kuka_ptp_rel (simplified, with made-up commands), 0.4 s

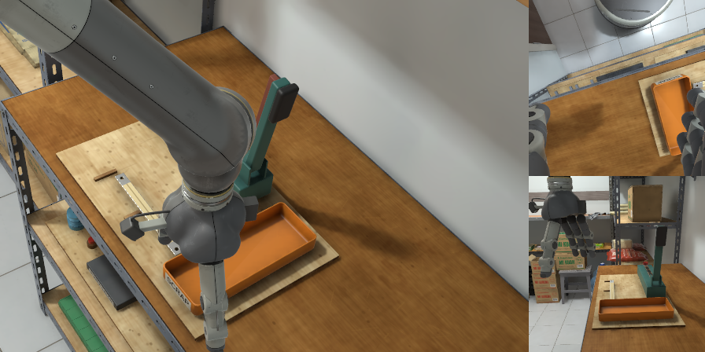R joints 0 18 -12 115 -10 56 -120, 524 -85 281, 0 0 -100, 0 100 0, 152, tips 0 -92 176, 30 90 178, 0 90 178, -30 90 178. Torso joints 872. Base. Camera 362 -633 1086, 27 64 -72, 95 -28 11

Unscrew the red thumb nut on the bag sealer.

PTP_REL {A1 -0.05, A2 -0.02, A3 0.03, A4 0.04, A5 0.03, A6 -0.02, A7 0.07}
SET_base({forward 0.0, left 0.0, turn_left 9.82})
